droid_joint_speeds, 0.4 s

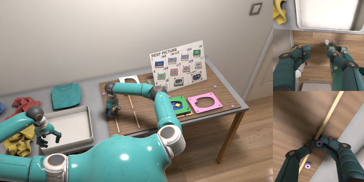R joints 89 33 -77 74 88 -80 -61, 524 -45 29, -4 5 -100, -50 87 6, 7, tips 0 -13 145, 12 12 146, -12 11 147. L joints 83 102 -62 138 -75 83 -33, 306 308 185, 0 0 -100, 0 -100 0, 38, tips 0 28 145, 12 -27 147, -12 -27 147. Torso joints 469. Base. Camera -429 10 1174, 69 -16 -71, -26 -96 -4

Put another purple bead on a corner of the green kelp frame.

[0.06, 0.11, 0.06, 0.10, 0.05, -0.09, 0.01, 1.00, 0.000, 0.000, 0.000, 0.000, 0.000, 0.000, 0.000, 0.000, 0.000, 0.00, 0.00, 0.00, 0.00, 0.00, 0.00, 0.00, 0.69, 0.000, 0.000, 0.000, 0.000, 0.000, 0.000, 0.000, 0.000, 0.000, 0.000, 0.000, 0.000, 0.000]
